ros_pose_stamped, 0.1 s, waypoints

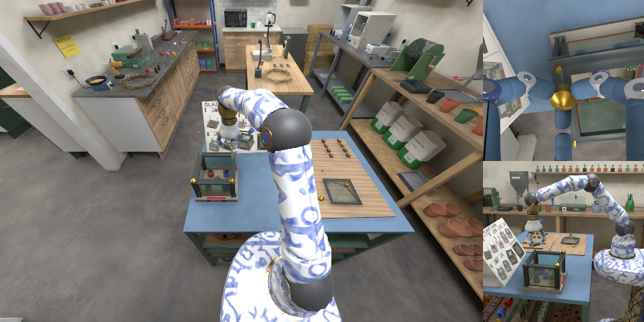R 555 200 1080, 0 0 -100, -77 64 0, 19, tips 0 -18 132, 15 8 132, -15 8 132. Base. Head 0 49. Camera 19 151 1605, 66 0 -75, 0 -100 0
pose: {position: {x: 0.5549, y: 0.2000, z: 1.0795}, orientation: {x: 0.425, y: -0.905, z: 0.000, w: 0.002}}
gripper: {position: 0.0189}
thumb: {thumb_x: 0.0000, thumb_y: -0.0179, thumb_z: 0.1317}
index: {index_x: 0.0147, index_y: 0.0083, index_z: 0.1319}
middle: {middle_x: -0.0155, middle_y: 0.0084, middle_z: 0.1316}
base: {forward: 0.0000, left: 0.0000, turn_left: 0.000}
head: {pan: 0.000, tilt: 0.849}

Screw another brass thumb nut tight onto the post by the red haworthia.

pose: {position: {x: 0.5570, y: 0.2300, z: 1.0853}, orientation: {x: 0.465, y: -0.885, z: -0.004, w: -0.002}}
gripper: {position: 0.0043}
thumb: {thumb_x: 0.0000, thumb_y: -0.0131, thumb_z: 0.1288}
index: {index_x: 0.0061, index_y: 0.0043, index_z: 0.1269}
middle: {middle_x: -0.0067, middle_y: 0.0038, middle_z: 0.1266}
head: {pan: -0.002, tilt: 0.849}
